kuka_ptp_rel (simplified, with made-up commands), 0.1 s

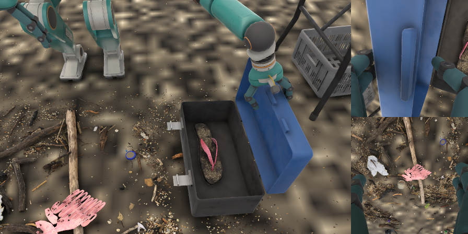R joints 114 44 -49 108 79 -112 -7, 540 -40 505, 0 0 -100, 0 100 0, 126, tips 0 -75 146, 12 74 147, -12 74 147. L joints 65 55 15 61 22 -88 75, 602 629 297, 3 33 -94, 1 -94 -33, 67, tips 0 42 146, 12 -43 146, -12 -42 147. Torso joints 24. Camera 1176 293 908, -66 6 -75, 9 100 0

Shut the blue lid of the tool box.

L: PTP_REL {A1 -0.91, A2 -1.69, A3 -1.83, A4 5.06, A5 -2.98, A6 -1.52, A7 3.47}
L: GRIP(65.6)
